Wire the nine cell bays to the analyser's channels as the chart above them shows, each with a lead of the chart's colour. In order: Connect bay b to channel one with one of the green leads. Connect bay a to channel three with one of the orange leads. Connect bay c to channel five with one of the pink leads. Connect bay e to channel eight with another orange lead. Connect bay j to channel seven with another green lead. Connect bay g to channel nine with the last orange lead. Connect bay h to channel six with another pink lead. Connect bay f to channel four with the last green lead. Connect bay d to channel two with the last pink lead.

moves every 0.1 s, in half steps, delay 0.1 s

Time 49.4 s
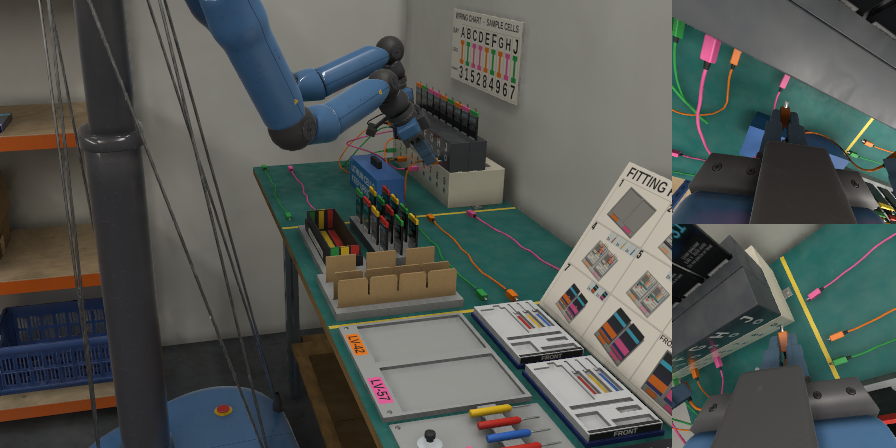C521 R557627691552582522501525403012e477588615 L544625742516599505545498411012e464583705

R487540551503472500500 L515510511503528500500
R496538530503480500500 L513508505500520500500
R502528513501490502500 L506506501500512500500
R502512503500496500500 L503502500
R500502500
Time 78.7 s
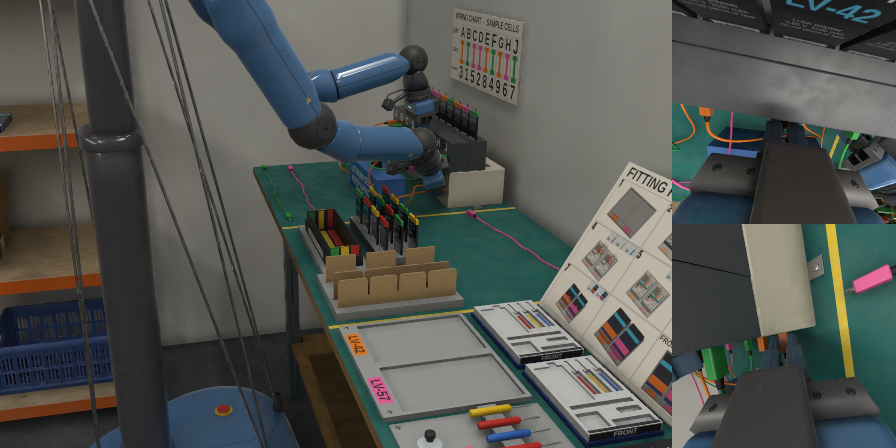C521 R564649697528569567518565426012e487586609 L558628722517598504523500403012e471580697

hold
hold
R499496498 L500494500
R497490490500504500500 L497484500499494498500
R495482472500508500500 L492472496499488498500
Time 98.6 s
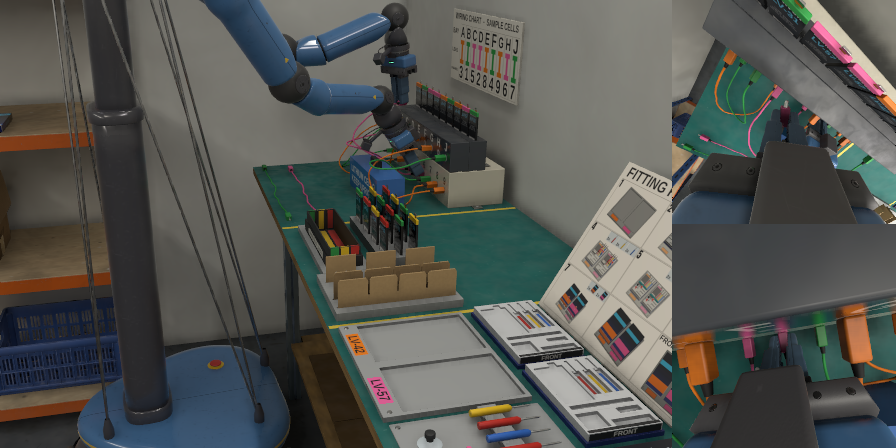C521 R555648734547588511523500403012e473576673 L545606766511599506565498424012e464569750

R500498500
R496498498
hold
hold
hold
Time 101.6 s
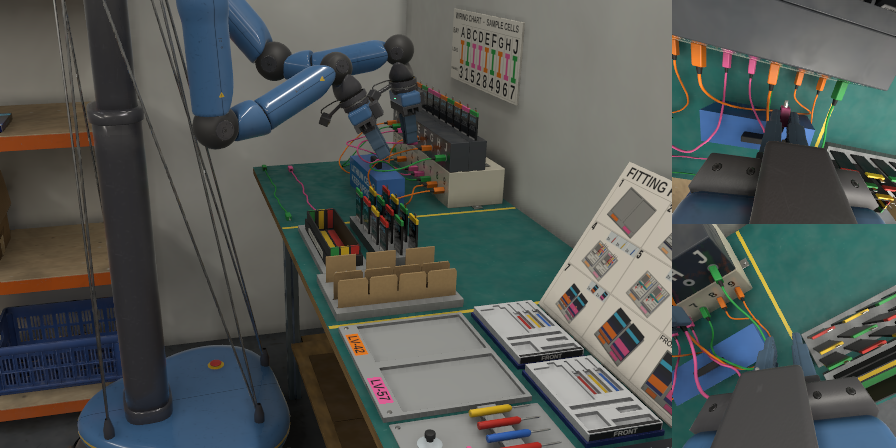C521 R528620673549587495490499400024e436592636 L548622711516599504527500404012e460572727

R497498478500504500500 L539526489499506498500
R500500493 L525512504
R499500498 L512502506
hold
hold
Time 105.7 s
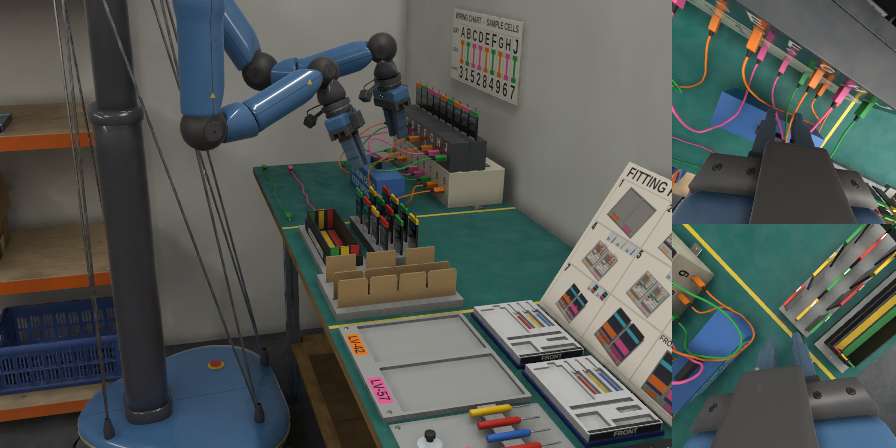C521 R513626670536592486462501408024e430592632 L538620724521597512557498418024e451579730

R452520505506526508500 L415510563507466495500
R453520504506526508500 L413512561505464494500
R453518504506526508500 L412514560507464495500
R453518506505528507500 L411516558508464497500
R455518505505528507500 L412518555508466497500
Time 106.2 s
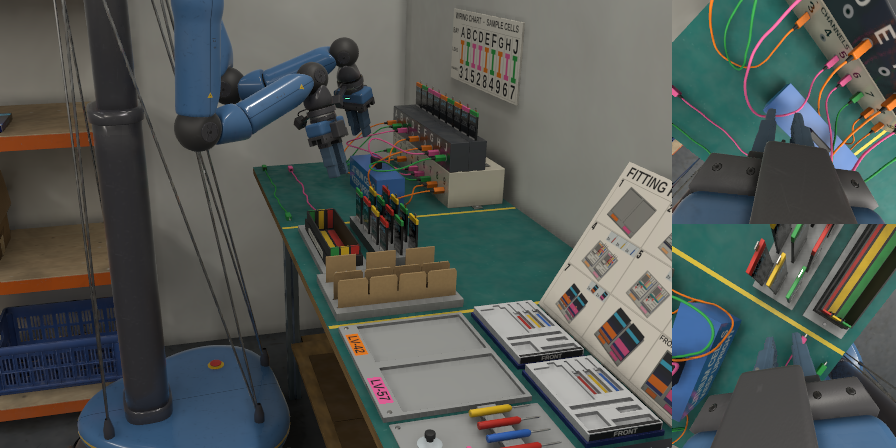C521 R500631671525595483440502420024e427592629 L514623741520595523580498441024e429589736

R456518504505526507500 L410520554508466497500
R457518506506526505500 L410522554508466497500
R456518504506528505500 L411522551508466497500
R456516504503528505500 L410524549509466499500
R459516504503528505500 L409526548510466500500
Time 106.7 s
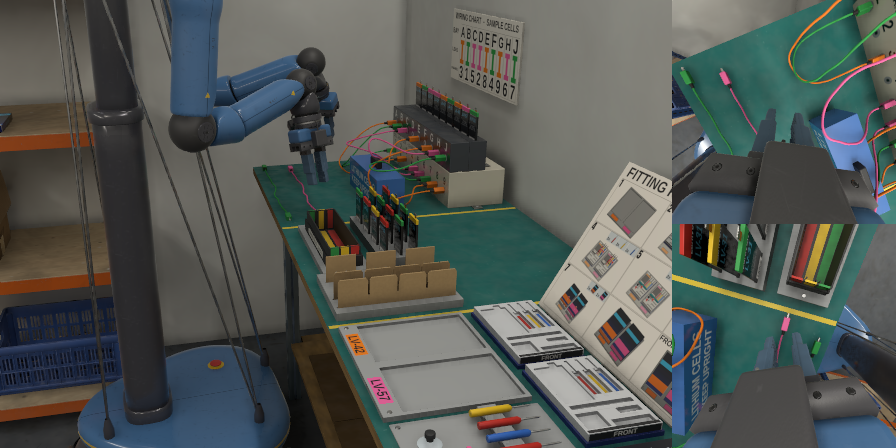C521 R488636672516597482421501439024e425591625 L490629755514593535595498470024e406592739

R459516504505528504500 L409528548510466500500
R459516504504528502500 L408528546510466500500
R459516504504526502500 L408528543510466500500
R461516503504526502500 L408530543511466502500
R463514504504526502500 L411530541510468503500
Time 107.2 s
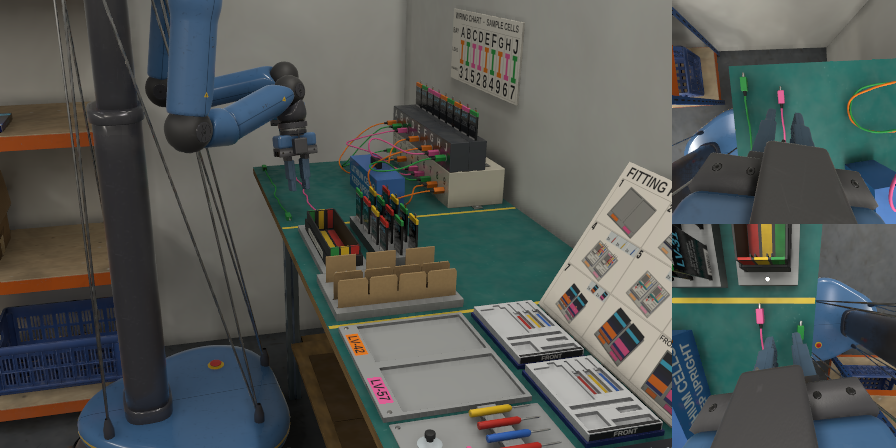C521 R476641674508598482407501462024e424590621 L464637768500589546600499502024e386591739

R471512504502522503500 L419528538510472503500
R478508503502516503500 L436522528507478503500
R485506503501510502500 L458514517504486502500
R493502500 L478508511503492500500
R497500500500502500500
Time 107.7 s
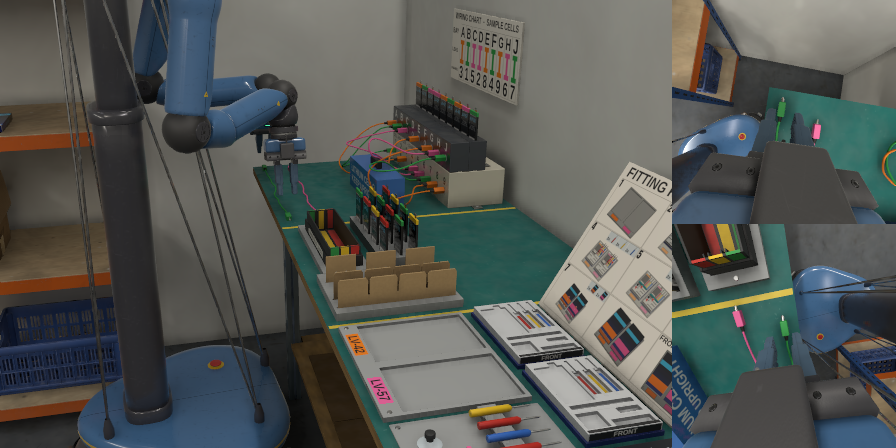C521 R470644675504598483403500478024e424590618 L447643776488586550597500523024e375588735

hold
R500500500
hold
R500506500 L498506501
R502520499 L498518504
R500538497 L499536506
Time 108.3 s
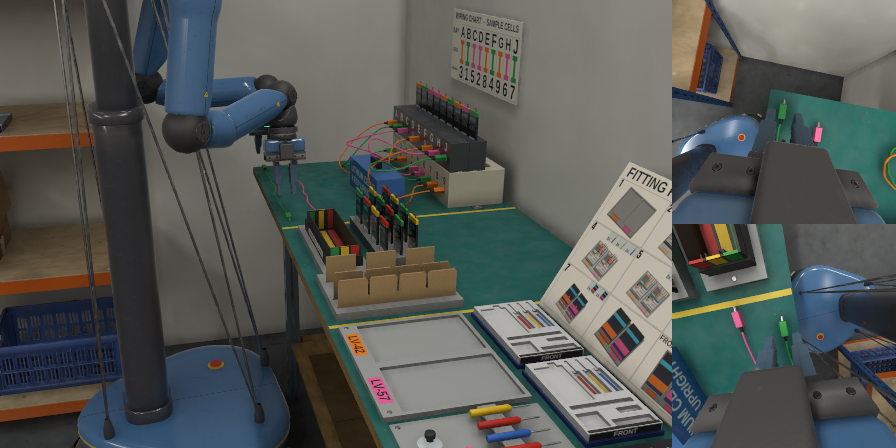C521 R469644675504598483402500478024e424590618 L446643777488586550597500523024e374587735

R502556496 L500554510500502500500
R502556496 L500554510
R502542499 L499540506
R500524500 L500522503
L500508500
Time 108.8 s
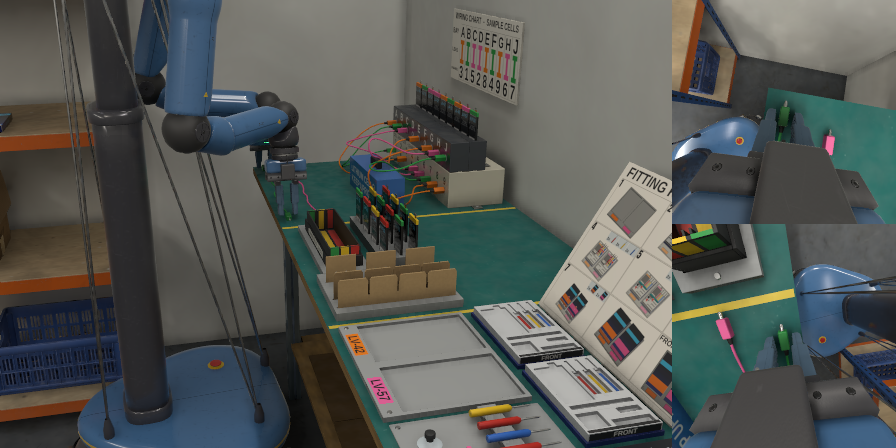C521 R470657674504598482402500478024e424590618 L446656779488586550597500523024e376588734

hold
R499500498 L500500500
R500500500500500500476 L500500500500500500476
R500500500
hold
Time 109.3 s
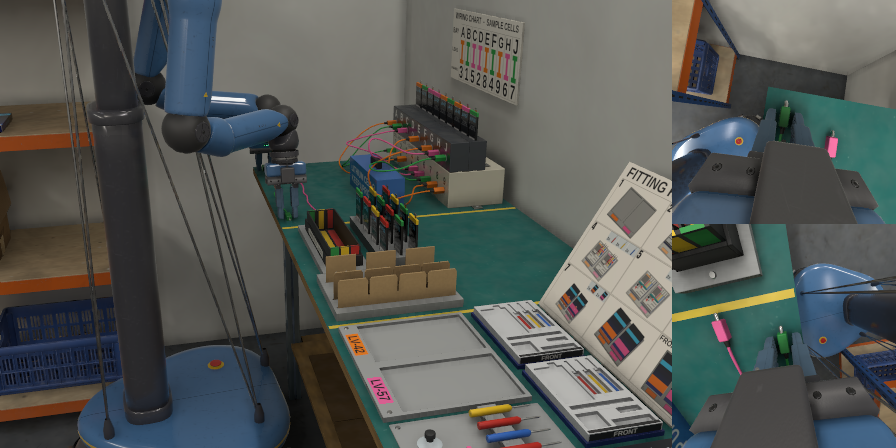C521 R470658674504598483402500478024e424590618 L446657779488586550597500523024e376588734

hold
hold
hold
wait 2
R501490504500496500500 L500488497500504500500
R500478510500490500500 L504476492500510500500
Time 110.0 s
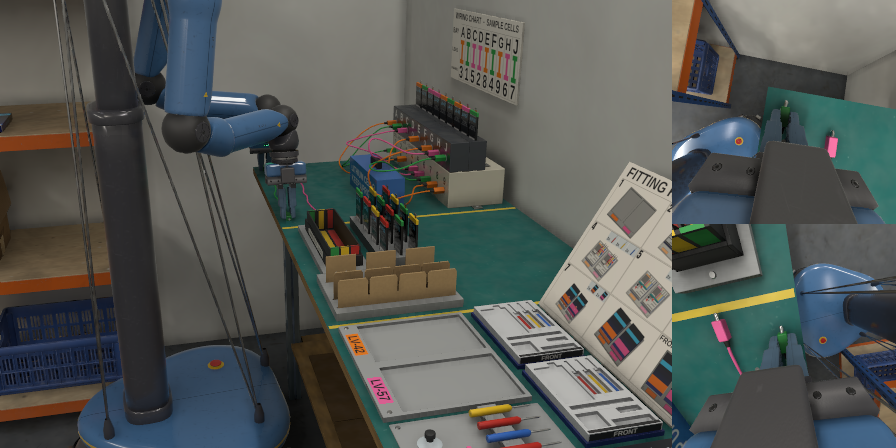C521 R470658674504598483402500478012e424590618 L446657779488586550597500523011e376588734

R503462518500482500500 L513462484500518500500
R508448526500476497500 L522450479500526500500
R519444533499470496500 L533448481499532498500
R528446539500466493500 L542454483499534498500
R534448542500466493500 L549458483500536500500
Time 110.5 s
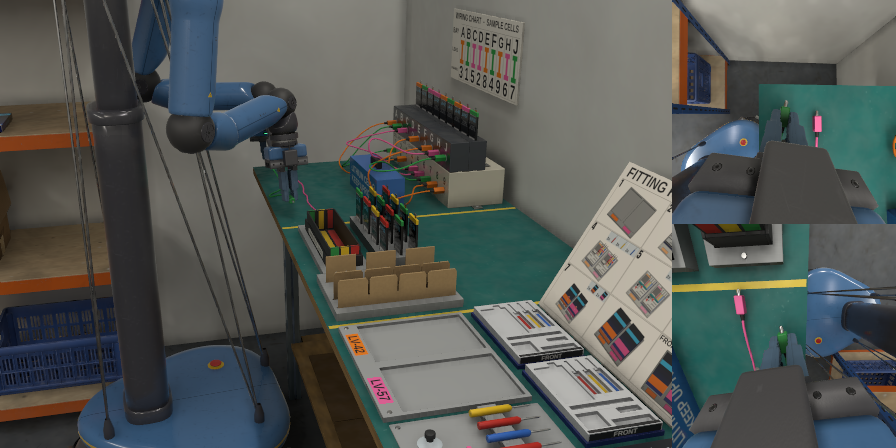C521 R472647680509598484408502460012e426590620 L451646774499586551600499503011e372587736

R538450544501466492500 L552458483500536500500
R540452543504466492500 L550458484497536500500
R539452541504466492500 L550458484497536500500
R539450541504466492500 L552460483499534498500
R540450543504466492500 L553460482499534498500
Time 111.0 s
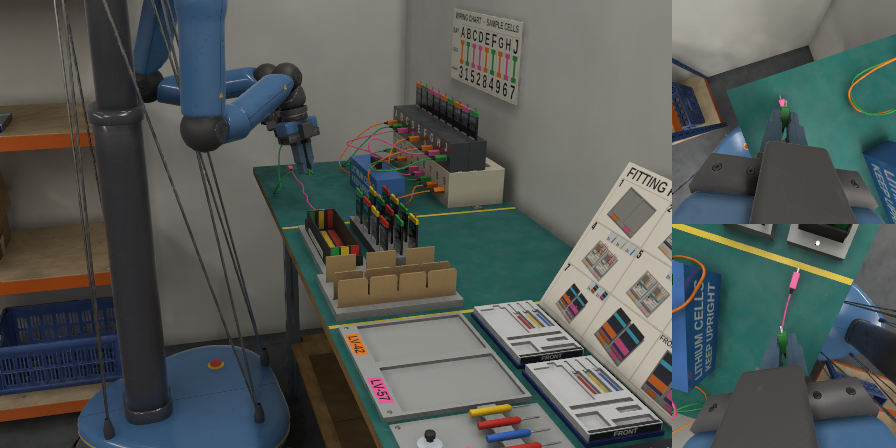C521 R482633691521597491427510432012e431592628 L464634770517586548595499469011e375588738

R541452544504466492500 L557460484499536498500
R543454543505466494500 L560460484499536498500
R546454544507466495500 L564460484499536498500
R550456546507466495500 L571460482497536500500
R554458545505466497500 L578460482497536500500
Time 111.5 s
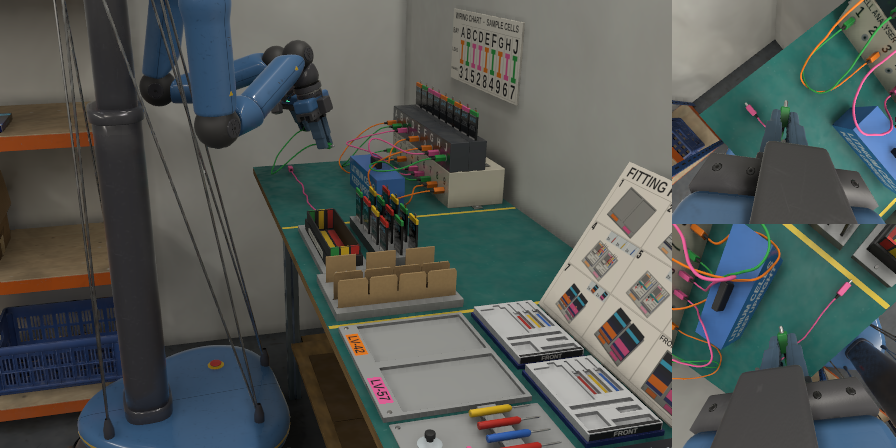C521 R494620703527596504454517413012e437592638 L481623765533586538579498438011e384590738

R560462546504466499500 L586462483499536498500
R568466547504466502500 L593466483500534500500
R575470547502466503500 L598468482498532501500
R581478545499468506500 L601470483497530500500
R586488542496470505500 L602474484499528498500
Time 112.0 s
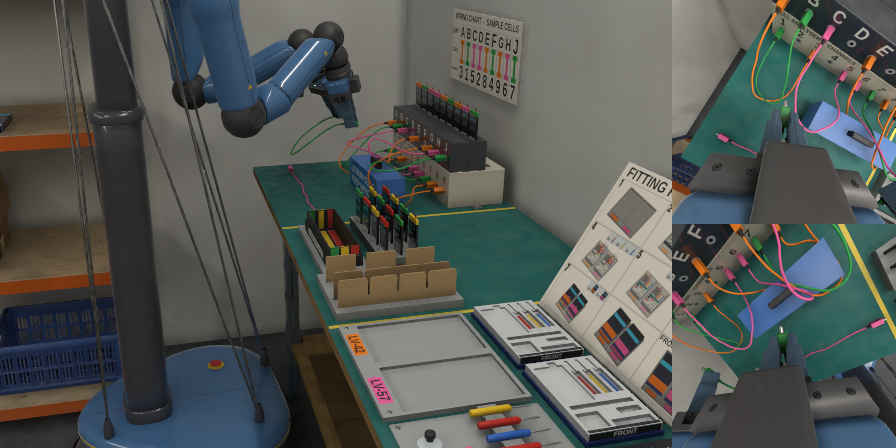C521 R512610716523596516484520403012e451590653 L505613760543587524554497416011e406592740

R589496540495472506500 L600476486499526498500
R590502537493476507500 L597484485499526498500
R589510535492478506500 L582516491500522500500
R585520533491478504500 L562552498502516499500
R567540529487482499500 L540574501505512497500
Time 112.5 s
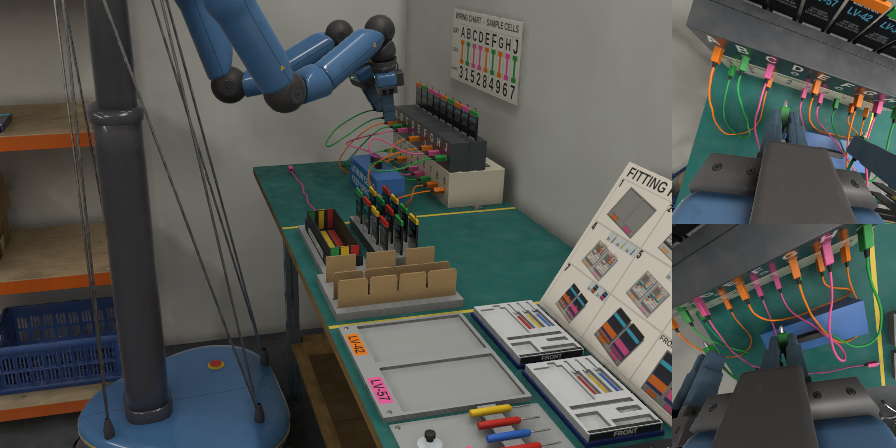C521 R537610727512598515509514401012e473578669 L532610756547587513532496405011e430589742

R547558521487486495500 L522582504505508497500
R526564513489490491500 L512580504505506497500
R514558510493494490500 L510574503505504497500
R506544505494496492500 L507556503503502498500
R504530502495496493500 L504536502502502499500
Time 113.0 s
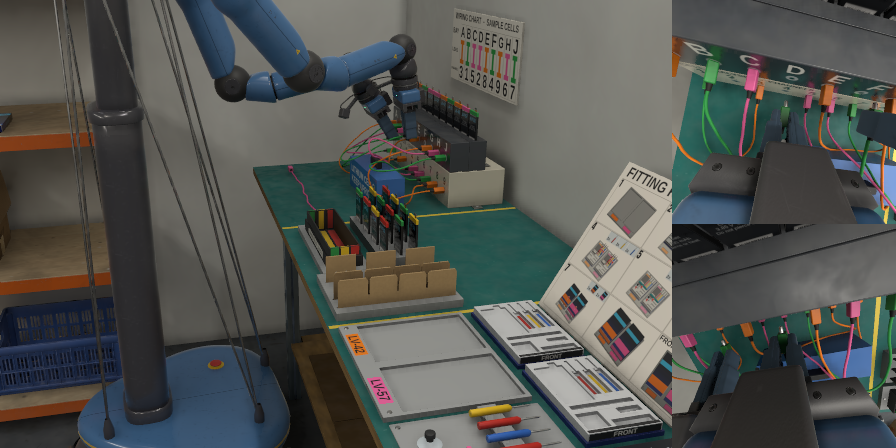C521 R549624732514599506521503402012e481570676 L540631757550586512524500403011e431588742

R501516502498498497500 L501516502
L500504500
hold
hold
hold
R500500500 L503512500
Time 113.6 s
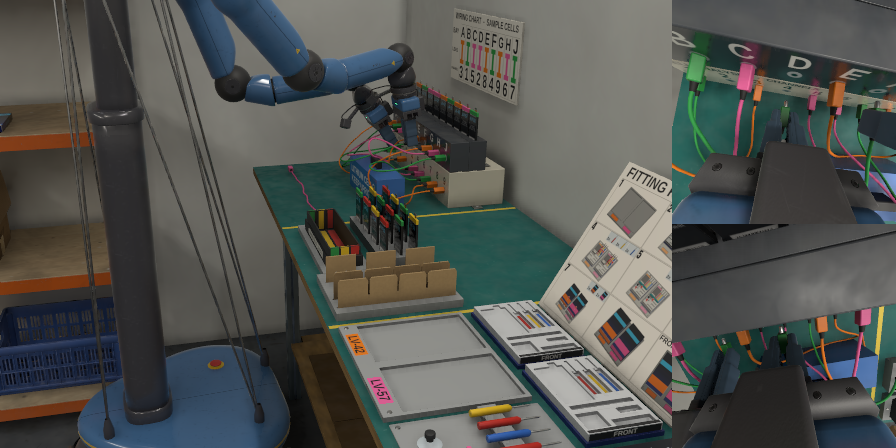C521 R550628733517599504523500403012e481570677 L541636757551585512523500403011e431588742

L508528501
R503500500 L514542502
R504500502 L515550504
L511542502
L507528500
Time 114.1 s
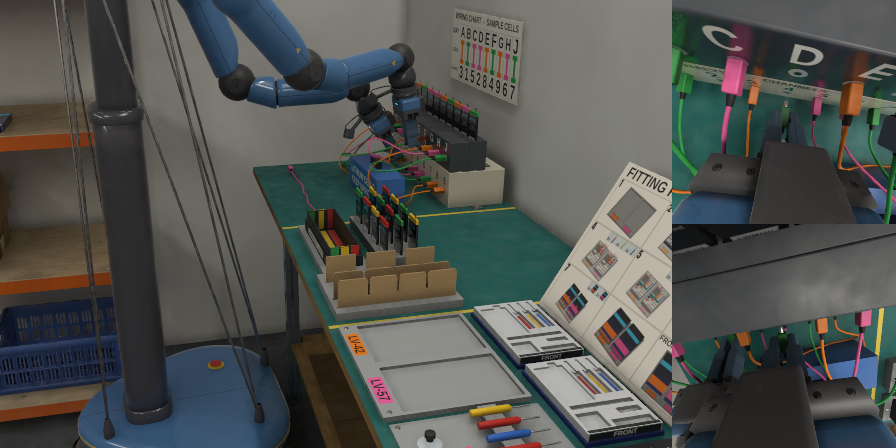C521 R550628733517599504523500403012e481569677 L543645758551585512523500403011e434587742

R506498501 L508514501
R510498503 L512504504
R514498502 L518498504
R518500504 L521498505
R520500503 L521500505
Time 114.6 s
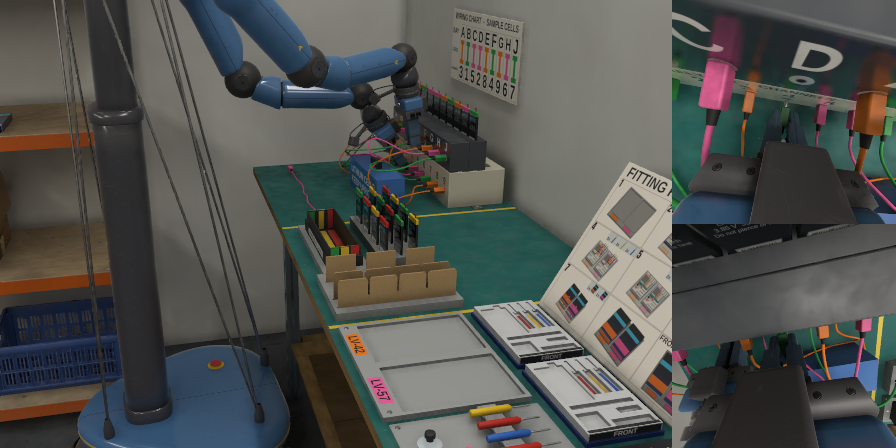C521 R552628734517599504523500403012e483567678 L547648759551585512523500403011e439585743

R523500505 L523500505
R526500506 L525500507
R526500506 L527500508
R525500507
hold
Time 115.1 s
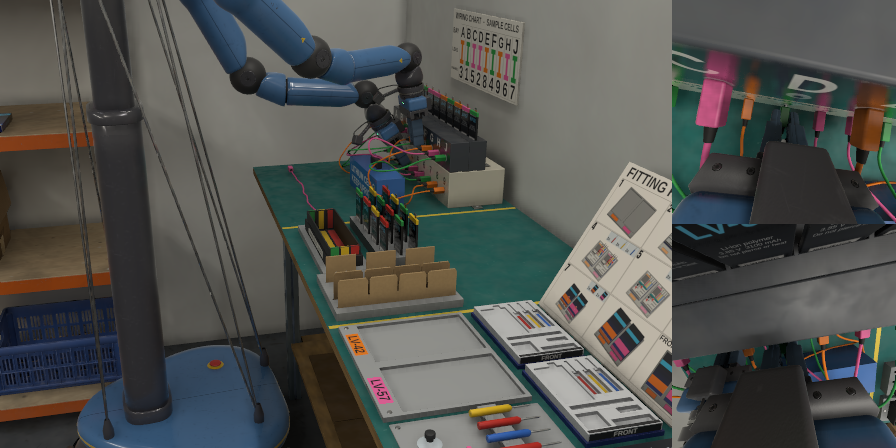C521 R554628734515599504523500403012e487563680 L549648759550586512523500403011e443583744

R511500502 L513500505
R506500501 L510500503
R500500500 L504500502
R497500500 L500500500
R497498500500500500500 L500500500
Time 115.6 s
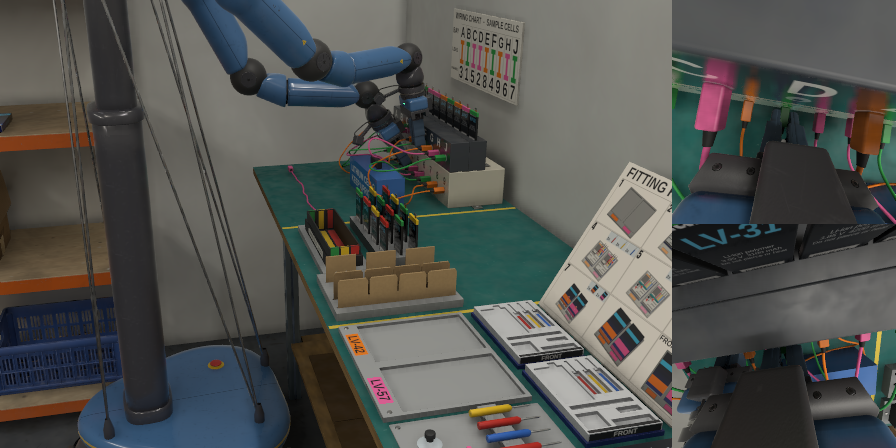C521 R555628734516599504523500403012e485565679 L549648759550586512523500403011e442584744

hold
hold
R497498500500500500512 L500500500499500498512
hold
L500500500502500499500
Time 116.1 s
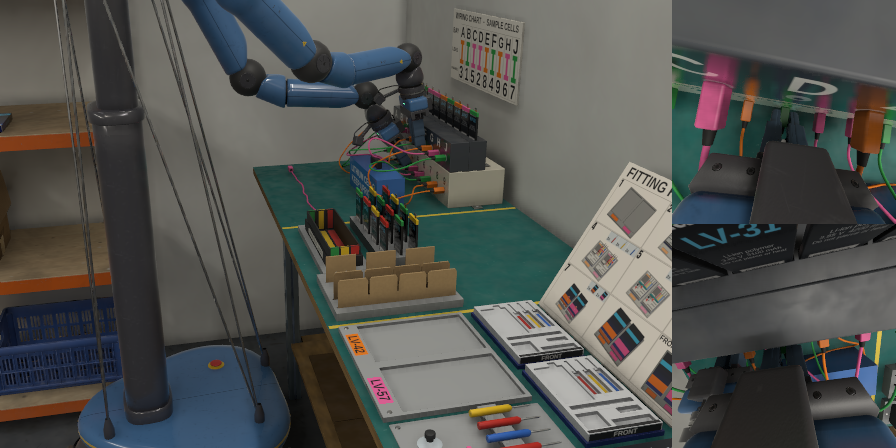C521 R555628734516599504523500403012e485565679 L549649759551585512523500403011e441585743

hold
hold
R499500498
R499494498 L496492498
R496484498501502502500 L492484499498496501500
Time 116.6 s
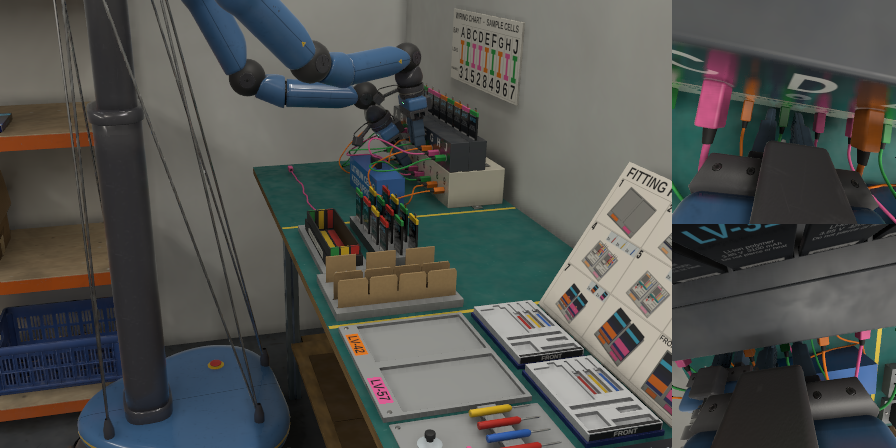C521 R554628734516599504523500403024e485565679 L549649759551585512523500403023e441585743

R483468493504506499500 L482466496498492501500
R467452481507514500500 L470442492499488498500
R447448467510520500500 L459426490499484498500
R429460452514528500500 L450420491500478500500
R421472443514532500500 L443430496502472499500
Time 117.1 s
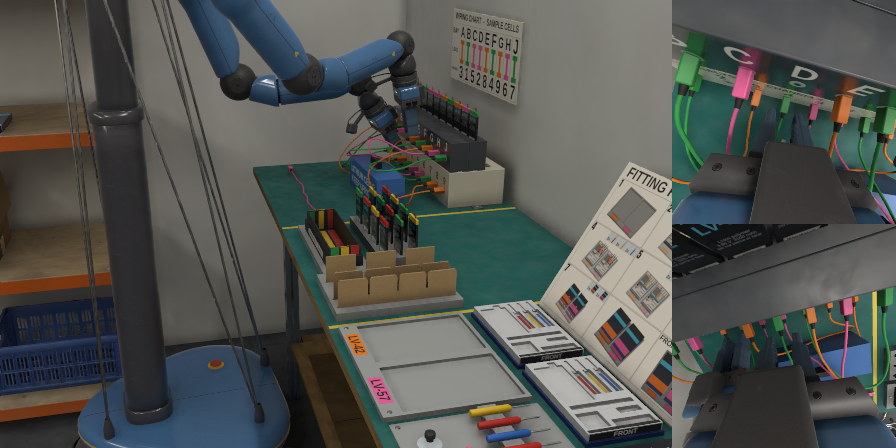C521 R548619730517598508513506401024e478573673 L543637758550585516532499405023e433587742

R418476440513532498500 L437448505502468499500
R422482442510532497500 L435466512503466498500
R428492443509534499500 L436480516503464498500
R435500446504536499500 L436488516504462499500
R440510447502538499500 L437492515504462499500
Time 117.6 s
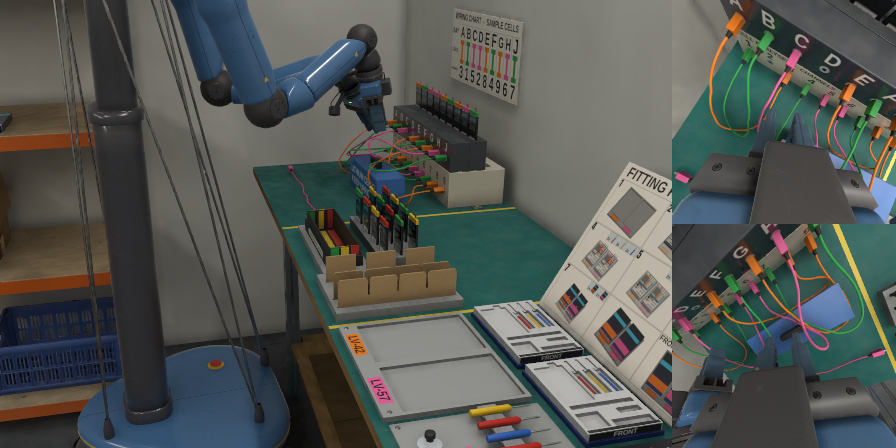C521 R527613714523596514483518403024e458587657 L526623759545584532558500419023e421591740

R446516448500538500500 L438496517504464499500
R450522450498536501500 L438502517504464499500
R456526452497536502500 L437508515504464499500
R459530453495536503500 L436512513506464498500
R460532454496534505500 L437516515506464498500
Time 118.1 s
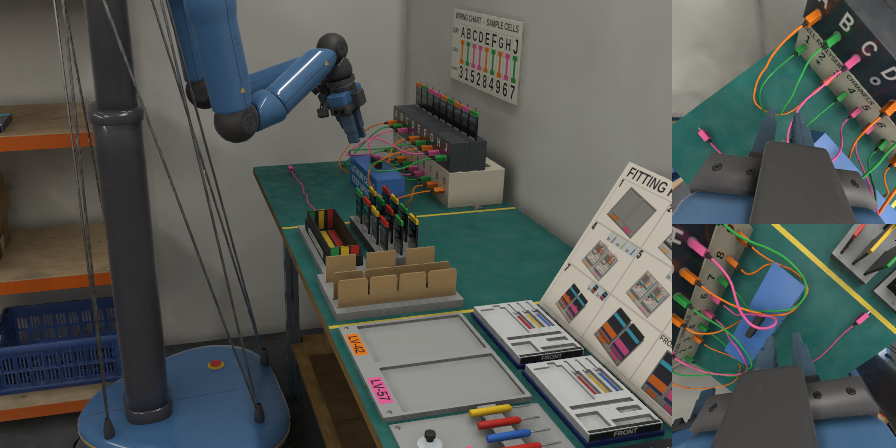C521 R512618700526596505450518415024e444592645 L508623764532582548583501444023e411592739

R463534455496534505500 L437520515504464499500
R463536455496536505500 L436524513504464499500
R466536455496536505500 L436528513504464499500
R469538456495534506500 L436530513504464499500
R470540458496534508500 L438532512504466499500
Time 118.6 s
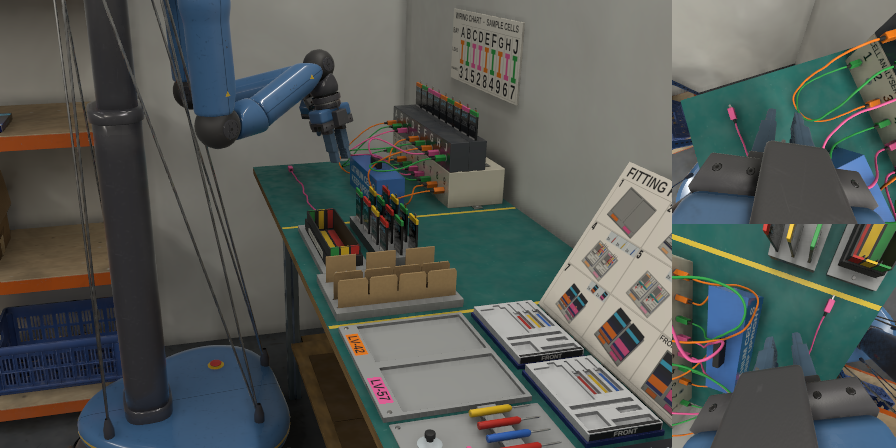C521 R502627688521597493424512436024e436592636 L490629768514579560597502476023e403592739

R468542459497534510500 L438534512506466498500
R470542458497534510500 L438534512506464498500
R474540460497534507500 L439534514504466499500
R475538464497532507500 L445532512503468500500
R479530471499524508500 L457526508503474500500
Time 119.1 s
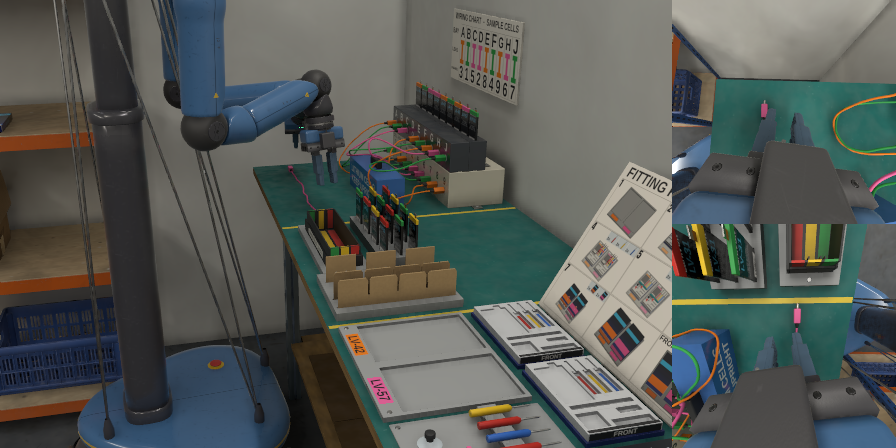C521 R493639676510598485407504464024e430592631 L473638771494575565600500509023e397592740

R487518482499516506500 L470518506503484500500
R493510490 L482510503503492500500
R497504495500502500500 L494504499500496500500
L500500500
hold
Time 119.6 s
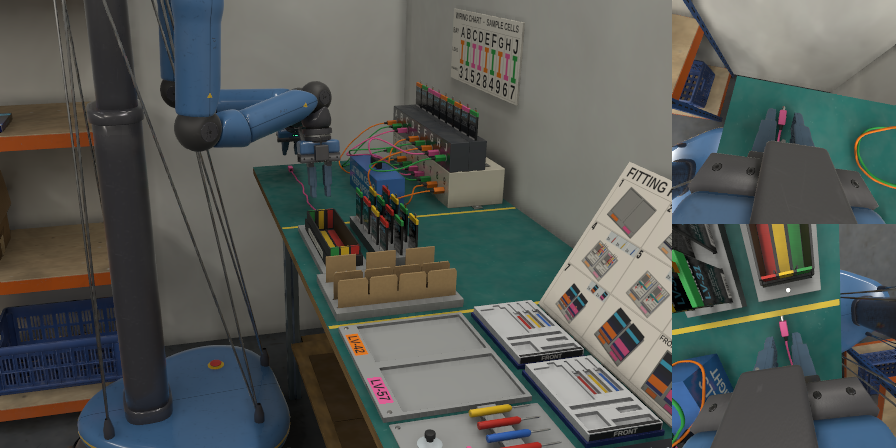C521 R490644671504598483403500477024e427592629 L466643773484574565597500523023e395592740

hold
R500512500 L500512503
R502528499 L499526506
R502548496 L500544510
R502560496 L499556513
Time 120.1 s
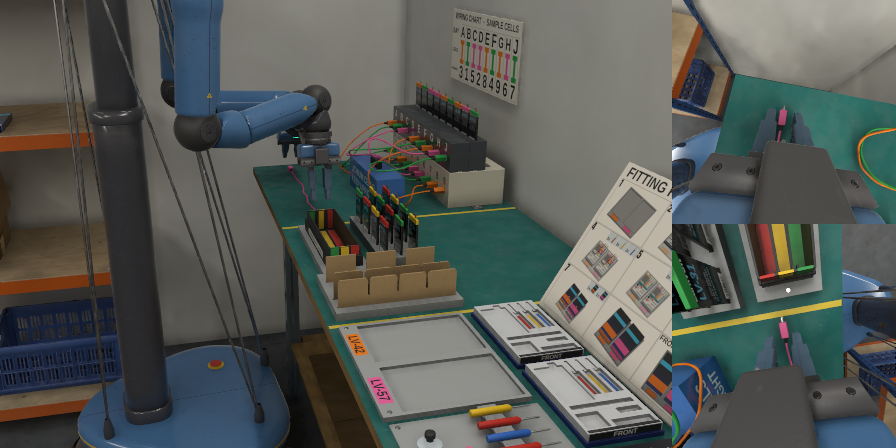C521 R490647671504598483403500477024e427592629 L466646774484574565597500523023e396592740

R500550497 L498548511
R500532500 L499530506
R500516500 L500514503
hold
hold
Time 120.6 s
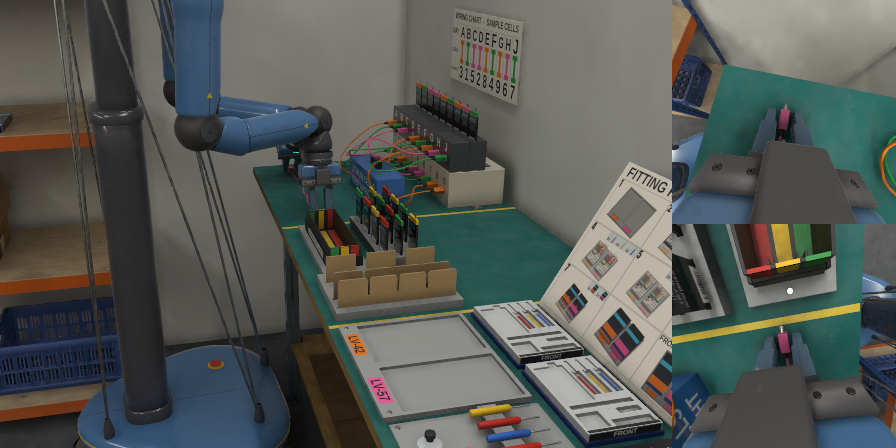C521 R490658671504598483403500477024e427592629 L465656776484574565597500523023e397592740

R500498500500500500476 L500500500500500500476
L500500500
R500500500
hold
hold
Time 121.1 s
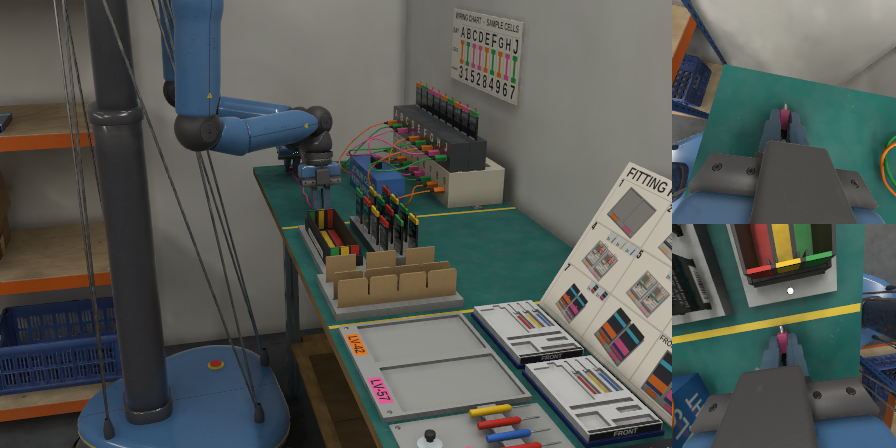C521 R491658671504598483403500477012e427592629 L465656776484574565597500523012e397592740

hold
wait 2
R498492504500496500500 L502490496500506500500
R500480510502490499500 L505478494500510500500
R501464522502482499500 L511462492500518500500
R504452534502476499500 L520452491500528500500
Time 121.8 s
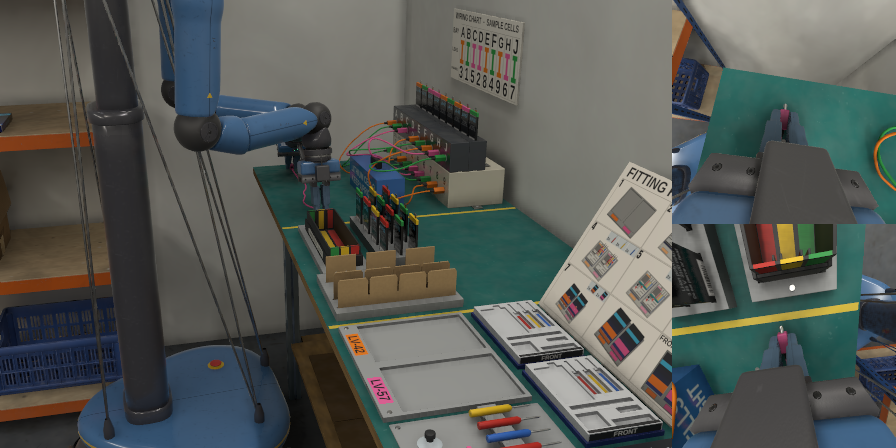C521 R490655672506599484404501472012e427592629 L466653775488574566598500518012e396592740

R510450549503470498500 L534450496500534500500
R514454561506466498500 L546454502500536500500
R519456568506466498500 L555458508500536500500
R520456569505466497500 L560460512500536500500
R519456572507466495500 L561460513499538498500
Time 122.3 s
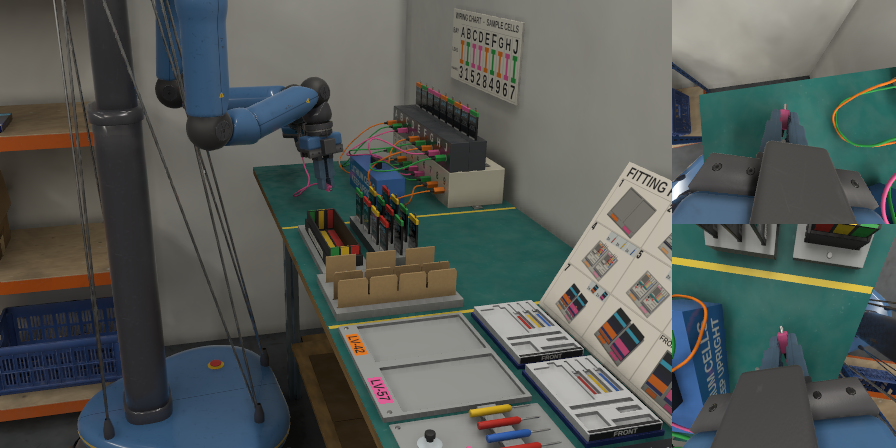C521 R494642687512599490417505445012e433592633 L478640775510575566599501485012e392592740

R519458572508466497500 L560462512499538498500
R521460571506466498500 L558464513500536500500
R524462569506466498500 L560466512500536500500
R527464569508466497500 L562468512500538500500
R531468571508466497500 L564472514500538500500
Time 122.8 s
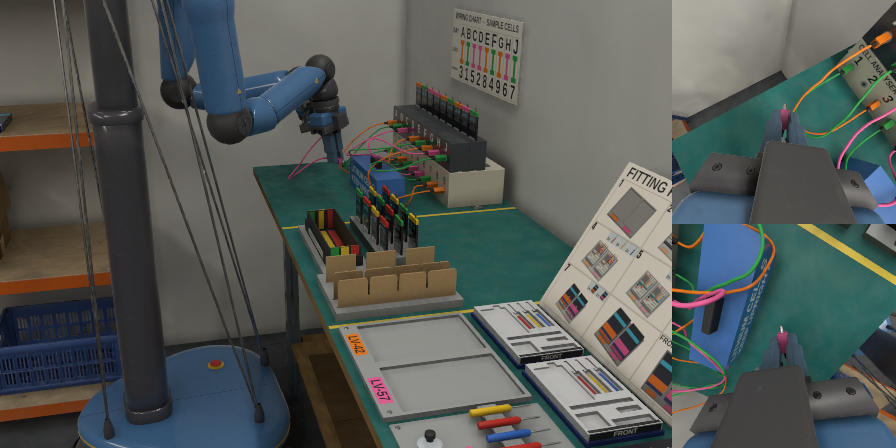C521 R500631707516599501440511421012e442592644 L495630779532575558587500451012e396592739

R534472572508466497500 L565474515500538497500
R536474572508466497500 L565478515500538497500
R541478572508466497500 L566482517500536500500
R545482571508466494500 L568484516500536500500
R551488572508466494500 L568494516500538500500
